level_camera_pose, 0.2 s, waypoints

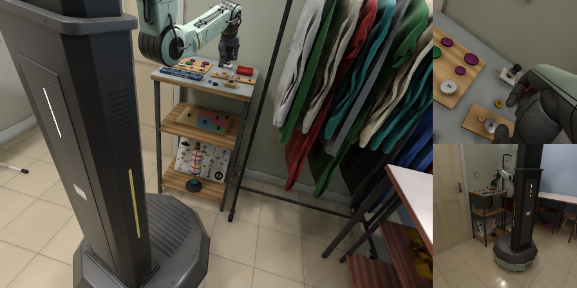R 77 334 1045, 0 100 -1, 30 1 95, 20, tips 22 29 129, 23 84 131, 8 52 89, -13 48 80. Base. Camera 1209, 8 60 80, 99 -13 0
R519583511500600499530501595020t500500500i500500500m500500500r500500500 B500500500

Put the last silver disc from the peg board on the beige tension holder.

R519589511500600500530500595020
